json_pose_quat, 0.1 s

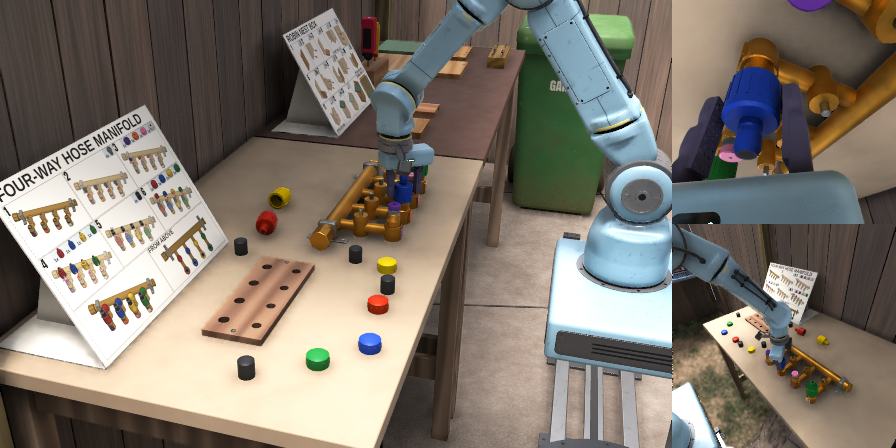R 510 -33 72, 1 0 -100, 80 60 1, 47. Camera 204 1311 662, 27 -86 -44, -95 -30 0
{"arm": {"position": [0.510, -0.033, 0.072], "rotation": [0.006, 0.446, 0.895, 0.001], "gripper": 0.047}}

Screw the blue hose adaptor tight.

{"arm": {"position": [0.501, -0.025, 0.072], "rotation": [0.003, 0.208, 0.978, -0.001]}}
